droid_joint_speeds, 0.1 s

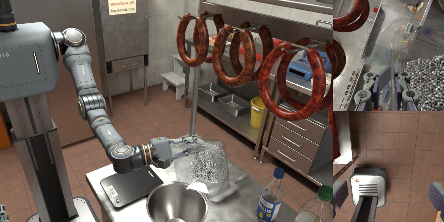R joints 56 0 60 0 -116 0, 643 -216 240, 0 0 -100, 0 -100 0, 106. L joints 49 -6 45 -97 -74 -162, 719 376 328, 34 94 6, 37 -7 -93, 12. Torso joints 871. Camera 1192 -67 823, -71 48 -51, 55 83 2

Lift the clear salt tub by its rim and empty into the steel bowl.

[0.00, 0.00, 0.01, 0.00, -0.01, 0.00, 0.00, -0.04, -0.03, -0.21, -0.47, 0.20, 0.14, 1.00, 0.000]
